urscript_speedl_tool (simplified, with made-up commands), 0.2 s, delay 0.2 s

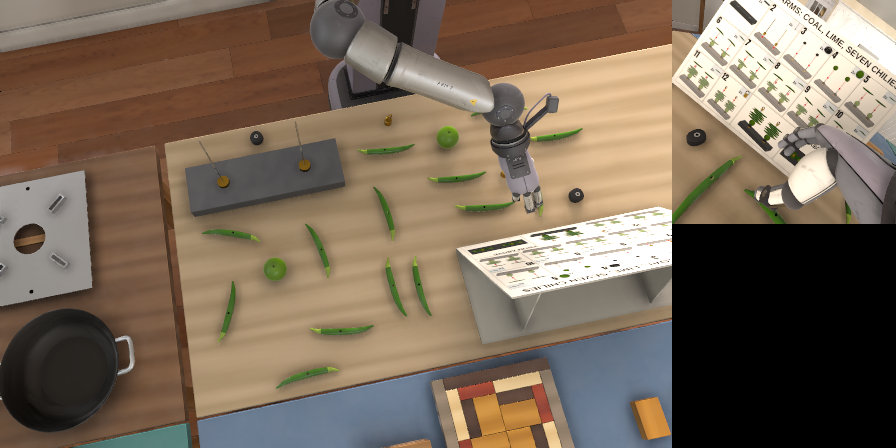R 322 1002 389, 26 96 5, 20 0 -98, 54, tips 13 6 104, 20 72 105, 5 73 105, -8 34 55. Base. Camera 1109, -3 95 31, 100 3 0

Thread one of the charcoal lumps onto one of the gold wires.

speedl(in_tool([0.130, 0.013, 0.124, 0.00, 0.00, 0.00]), a=5)
rq_move(84)
set_thumb([0.000, 0.000, 0.000])
set_index([0.000, 0.000, 0.000])
set_middle([0.000, 0.000, 0.000])
set_ring([0.000, 0.000, 0.000])
set_base([0.000, 0.000, 0.00])
